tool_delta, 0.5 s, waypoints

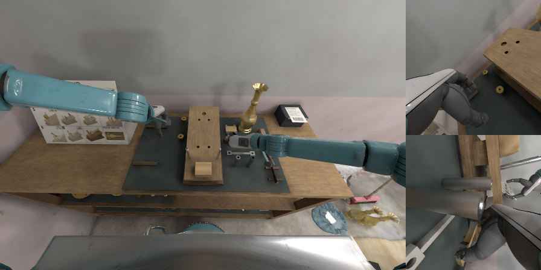R 148 525 381, 2 70 71, -100 0 3, 44, tips 15 7 125, 15 89 125, 6 43 65. L -167 424 369, 0 100 0, -1 0 -100, 60, tips 15 -9 124, 24 -84 125, 6 -84 125. Base. Head 0 52. Camera 577, 0 79 61, 100 0 0

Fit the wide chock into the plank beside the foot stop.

R424512417500512500486t501514499i500485500m500502498 L500500500500500500499t500500500i500500500m500500500 B500500500
